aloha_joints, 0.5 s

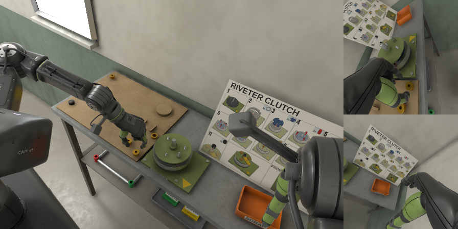R joints 6 124 38 98 -61 87 -152, 357 -339 382, 0 0 -100, 100 0 0, 96, tips 15 -12 123, 21 106 124, 4 106 125, -13 107 122, -28 104 102. L joints 118 52 -115 127 87 -43 25, 398 105 67, 1 0 -100, -60 80 0, 22, tips 15 -21 124, 15 -73 125, 6 -43 74, -10 -40 66, -22 -39 60. Torso joints 322. Base. Camera 79 -305 736, 56 44 -70, 67 -74 7
[2.057, 0.915, -2.016, 2.219, 1.511, -0.754, 0.428, 0.23, 0.015, -0.021, 0.124, 0.015, -0.073, 0.125, 0.006, -0.043, 0.074, -0.010, -0.040, 0.066, -0.022, -0.039, 0.060, 0.103, 2.171, 0.660, 1.719, -1.066, 1.525, -2.658, 1.00, 0.015, -0.012, 0.123, 0.021, 0.106, 0.124, 0.004, 0.106, 0.125, -0.013, 0.107, 0.122, -0.028, 0.104, 0.102, 0.322, 0.000, 0.000, 0.000]

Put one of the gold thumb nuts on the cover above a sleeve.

[2.022, 0.904, -2.027, 2.219, 1.463, -0.733, 0.457, 0.23, 0.015, -0.021, 0.124, 0.015, -0.072, 0.125, 0.006, -0.044, 0.074, -0.010, -0.040, 0.066, -0.021, -0.039, 0.060, 0.103, 2.171, 0.660, 1.719, -1.065, 1.525, -2.658, 1.00, 0.015, -0.012, 0.123, 0.021, 0.106, 0.124, 0.004, 0.106, 0.125, -0.013, 0.107, 0.122, -0.028, 0.104, 0.102, 0.322, 0.000, 0.000, 0.000]
